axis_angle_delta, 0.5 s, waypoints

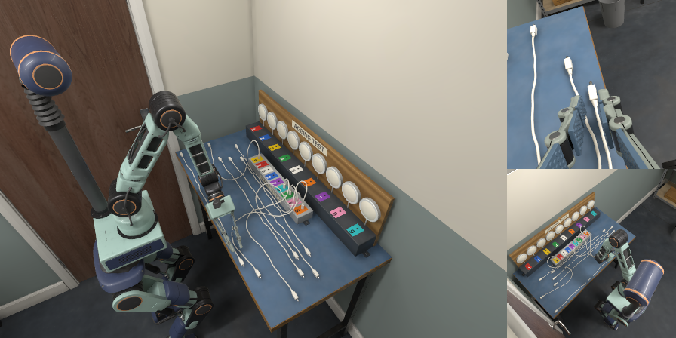R 328 -219 57, 0 -77 -64, -100 0 0, 18. Base. Camera 117 -855 1024, 32 67 -66, 89 -46 -4

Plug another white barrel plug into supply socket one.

position: -0.1 -3.5 -3.7; rotation: 0.86 -0.49 0.10 0.2
base: 0.0 0.0 0.0
